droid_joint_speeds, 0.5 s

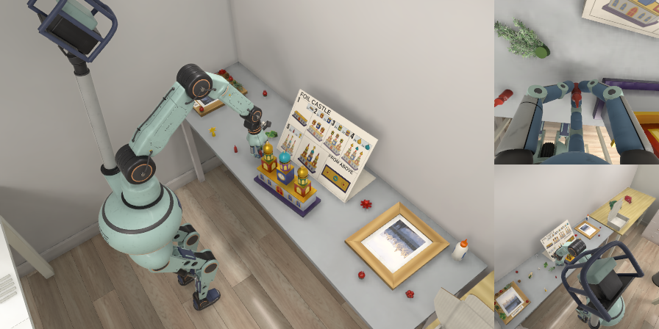R joints 0 41 100 -10 28 113, 506 -18 48, 6 -8 -100, -26 -96 6, 10, tips 0 -13 145, 10 6 146, -12 6 146. Torso joints 272. Base. Camera -157 -1135 1474, 30 58 -75, 82 -56 -10

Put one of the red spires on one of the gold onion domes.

[0.09, -0.43, 0.01, 0.17, 0.43, -0.66, 1.00, 0.000, 0.000, 0.000, 0.000, 0.000, 0.000, 0.000, 0.000, 0.000, 0.000, 0.000, 0.000, 0.000]
